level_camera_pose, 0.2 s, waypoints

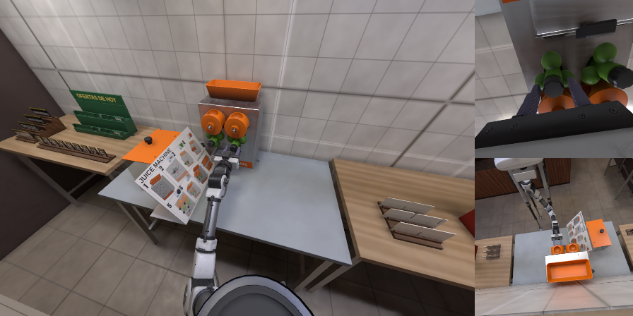R -22 487 637, 26 0 97, -96 9 26, 53. Base. Camera 714, 0 65 76, 100 0 0
R495622409526500597404509526053 B500500500

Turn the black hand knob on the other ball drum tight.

R495622409526500597418553522028 B501500500
